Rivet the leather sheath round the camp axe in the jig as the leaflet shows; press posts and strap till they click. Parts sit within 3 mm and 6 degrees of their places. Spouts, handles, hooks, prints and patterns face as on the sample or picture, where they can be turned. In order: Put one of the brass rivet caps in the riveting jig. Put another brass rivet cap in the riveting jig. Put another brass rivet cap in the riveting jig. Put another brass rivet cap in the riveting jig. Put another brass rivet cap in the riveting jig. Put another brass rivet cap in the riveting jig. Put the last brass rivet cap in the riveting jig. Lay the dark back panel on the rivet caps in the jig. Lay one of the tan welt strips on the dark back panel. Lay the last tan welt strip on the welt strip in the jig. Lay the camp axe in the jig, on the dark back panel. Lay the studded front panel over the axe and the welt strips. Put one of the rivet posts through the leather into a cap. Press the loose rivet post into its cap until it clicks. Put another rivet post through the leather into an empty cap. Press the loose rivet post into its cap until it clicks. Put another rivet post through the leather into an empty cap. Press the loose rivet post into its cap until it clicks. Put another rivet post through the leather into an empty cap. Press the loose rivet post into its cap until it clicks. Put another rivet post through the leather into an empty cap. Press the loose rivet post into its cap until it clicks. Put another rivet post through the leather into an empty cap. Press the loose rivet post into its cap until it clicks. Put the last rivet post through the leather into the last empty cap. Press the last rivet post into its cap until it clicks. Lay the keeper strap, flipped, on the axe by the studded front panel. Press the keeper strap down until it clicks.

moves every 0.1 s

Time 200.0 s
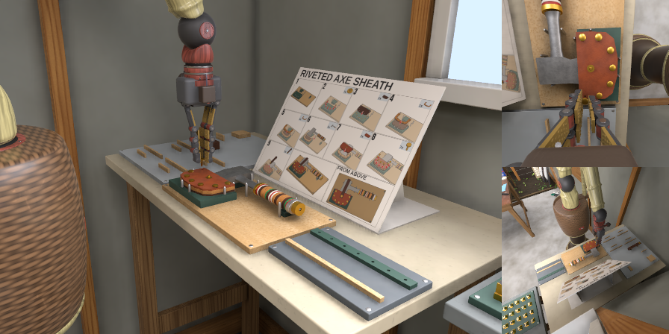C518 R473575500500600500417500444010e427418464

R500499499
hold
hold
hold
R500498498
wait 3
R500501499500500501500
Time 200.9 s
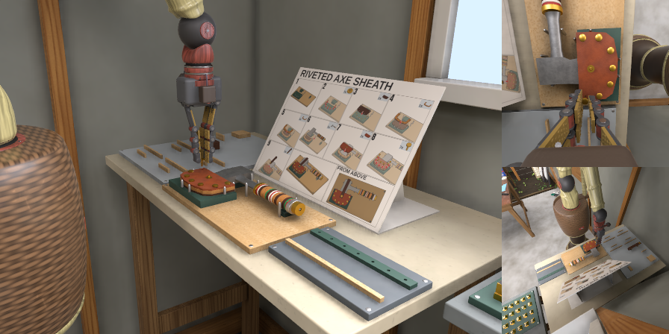C518 R473575500500600500417500444010e427418464

R500504499
R500507499
R500507499
R499504498
hold
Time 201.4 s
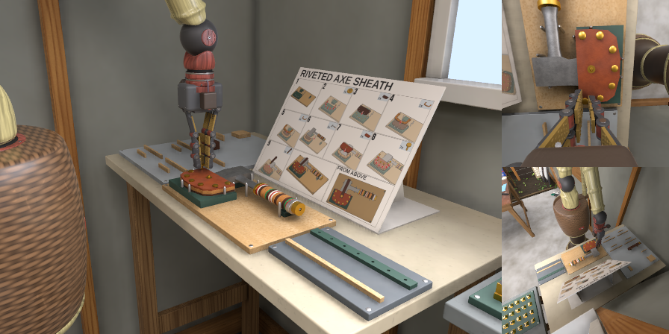C518 R473578500499600500417499444010e430421466

hold
Re507501504
hold
hold
R500500499
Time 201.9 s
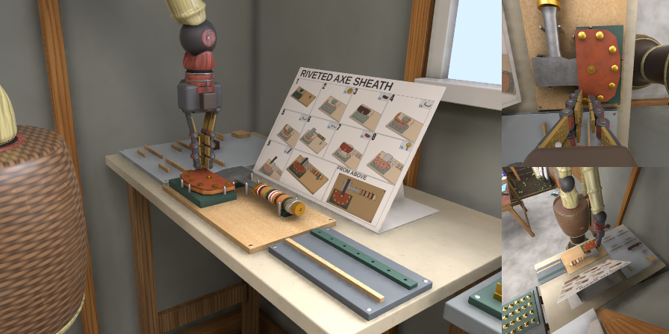C518 R473578500499600500417499444010e430420466

R500501499500500500510
R500501499
R500500499
hold
hold
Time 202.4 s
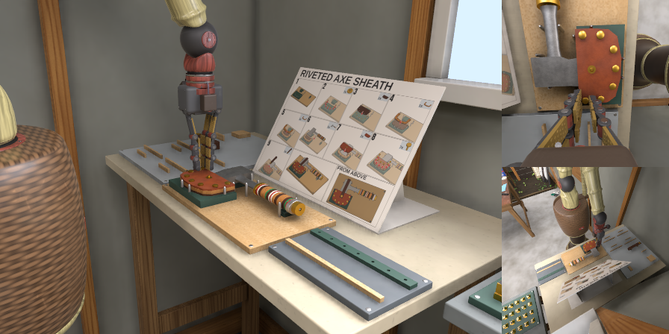C518 R473579500499600500417499444017e431421467

hold
hold
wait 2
R500496499
R501494500500500500480
R501494500
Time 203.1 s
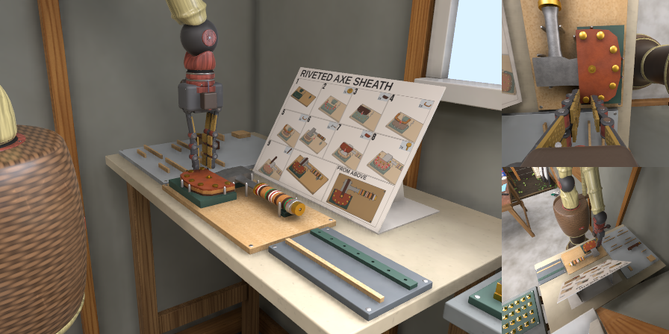C518 R474578500499600499417499444020e430420466

hold
R500497499
R500498499
hold
hold
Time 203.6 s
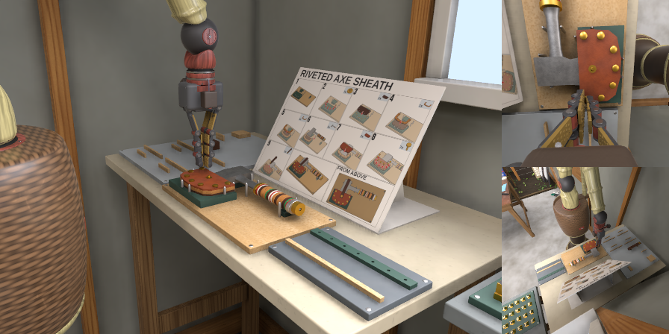C518 R474578500499600499417499444000e430420466

hold
hold
R500502499
R500506499
R500509498
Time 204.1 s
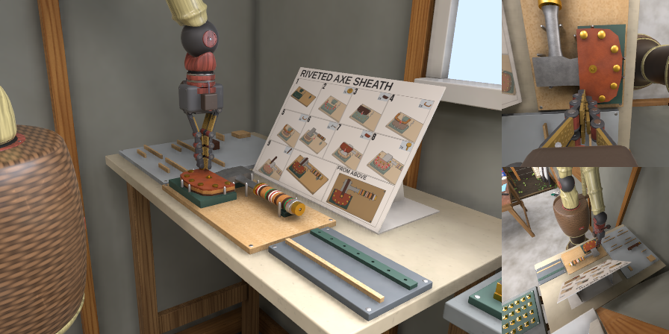C518 R474579501499600499417499444000e431421467

R500511498
R499516498
R499519498
hold
R499519498
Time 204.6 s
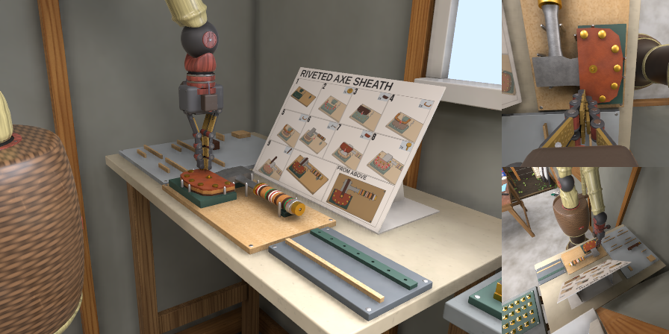C518 R474579501499600500417499444000e432422468

hold
hold
R499512498
R499505498
R499494502
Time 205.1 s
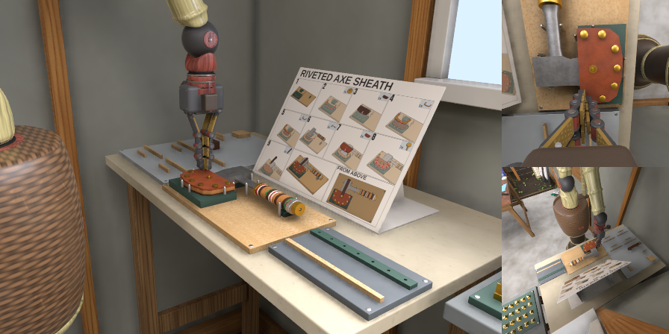C518 R474579501499600499417499444000e431422467

R499483507501500500534
R497478521
R495481534
R494489546
R495495553
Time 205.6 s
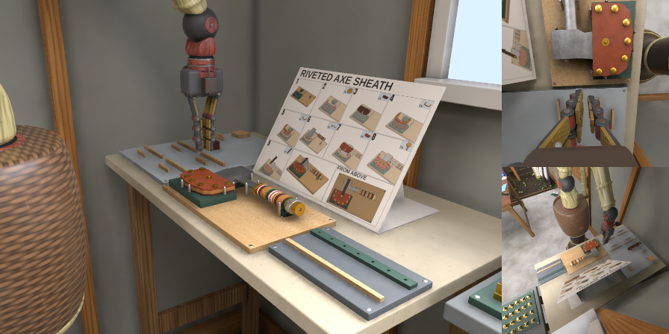C518 R472572518499600500418499443012e427420472

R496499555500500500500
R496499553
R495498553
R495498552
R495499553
